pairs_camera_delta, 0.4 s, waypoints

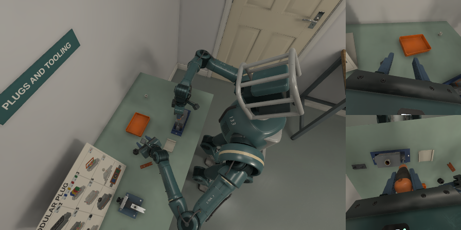R 37 -5 1034, -3 51 86, -22 84 -50, 33. L -172 148 1038, -55 -25 80, 75 -57 34, 50. Base. Camera 1096, 2 -51 -86

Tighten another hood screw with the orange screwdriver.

R: position x=+0 y=+4 z=+7 rotation rx=-0.1 ry=+2.0 rz=+3.3 grip=-33 | L: position x=+0 y=+0 z=+0 grip=+1 | base forward=+0 left=+0 turn_left=+0.0
